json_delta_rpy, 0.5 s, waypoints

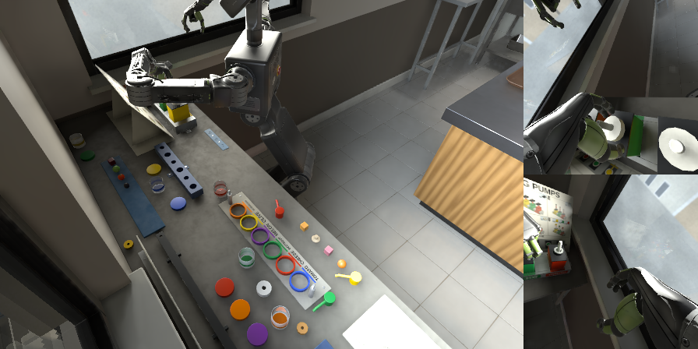R 397 -286 312, -1 0 -100, 100 0 -1, 59, tips 15 10 124, 24 84 125, 6 84 125, -10 40 66, -22 40 59. L 459 -7 148, 2 1 -100, -1 100 1, 59, tips 15 -10 124, 24 -83 126, 6 -84 125, -10 -42 57, -22 -41 52. Base. Camera -284 1176 962, 15 -67 -73, -97 -23 1

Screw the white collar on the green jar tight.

{"right": {"position": {"x": 0.4, "y": 0.8, "z": -0.4}, "rotation": {"roll": 0.1, "pitch": 0.1, "yaw": 0.5}, "thumb": {"thumb_x": -0.7, "thumb_y": -0.9, "thumb_z": 0.5}, "index": {"index_x": 0.0, "index_y": 0.1, "index_z": 0.0}, "ring": {"ring_x": 0.0, "ring_y": -0.1, "ring_z": -0.1}, "little": {"little_x": 0.2, "little_y": 0.0, "little_z": 0.1}}, "left": {"position": {"x": 0.0, "y": -1.0, "z": 20.1}, "rotation": {"roll": 0.1, "pitch": 0.1, "yaw": 2.4}, "thumb": {"thumb_x": 0.3, "thumb_y": -0.1, "thumb_z": 0.0}, "index": {"index_x": 0.0, "index_y": -1.7, "index_z": -0.1}, "middle": {"middle_x": 1.0, "middle_y": 0.2, "middle_z": 0.0}, "ring": {"ring_x": 0.0, "ring_y": 1.7, "ring_z": 7.7}, "little": {"little_x": 0.6, "little_y": 1.1, "little_z": 5.1}}}
